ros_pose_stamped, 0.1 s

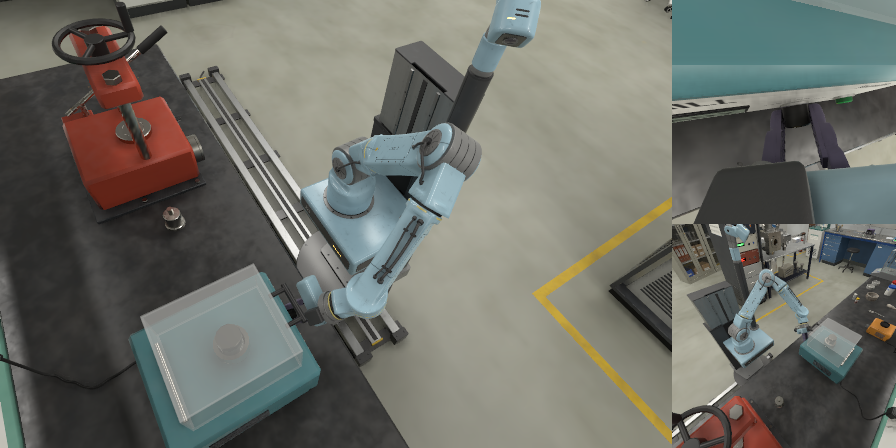R 431 315 53, 65 -37 -66, -1 -87 49, 25. Base. Camera 595 599 923, -36 -44 -82, -84 53 9
pose: {position: {x: 0.4315, y: 0.3148, z: 0.0529}, orientation: {x: 0.906, y: 0.086, z: 0.338, w: 0.239}}
gripper: {position: 0.0252}
base: {forward: 0.0000, left: 0.0000, turn_left: 0.000}

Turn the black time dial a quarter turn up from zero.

pose: {position: {x: 0.4318, y: 0.3145, z: 0.0555}, orientation: {x: 0.922, y: 0.055, z: 0.346, w: 0.168}}
gripper: {position: 0.0168}
